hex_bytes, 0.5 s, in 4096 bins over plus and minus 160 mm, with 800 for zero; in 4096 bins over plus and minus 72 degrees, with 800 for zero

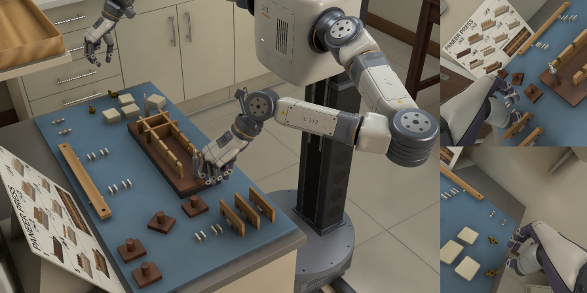R -407 783 1509, 0 100 0, -86 0 -52, 20, tips 15 29 125, 24 64 126, 7 64 125, -10 40 66, -22 39 59. L -31 828 968, -1 100 1, 95 0 31, 20, tips 15 -30 125, 24 -64 126, 7 -64 125, -10 -40 66, -21 -39 60. Base. Camera 1758, -2 60 80, 100 3 0

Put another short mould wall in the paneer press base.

800800800800800800CAD8008008008008008008008008008008008008008008005B787498A8007FC6CACBF800800800800800800800800800800800800800800800800800800
